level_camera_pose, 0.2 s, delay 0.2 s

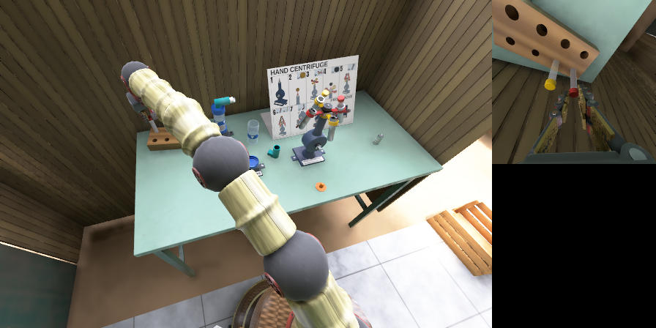R -399 581 663, -31 87 39, -78 0 -62, 19. Base. Camera 715, 0 81 58, 100 0 0
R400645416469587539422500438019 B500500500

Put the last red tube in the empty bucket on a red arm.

R400643416469587539422499438013
